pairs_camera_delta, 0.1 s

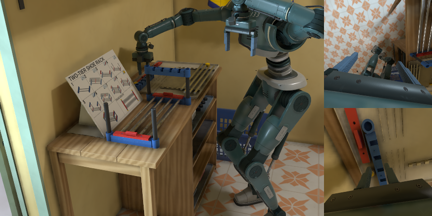R -102 -199 2144, 6 90 42, 93 10 -34, 37. L 306 -227 1485, 6 90 42, -70 -27 67, 110. Base. Camera 784, -5 -91 -42

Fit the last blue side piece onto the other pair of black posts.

R: position x=+0 y=+6 z=+3
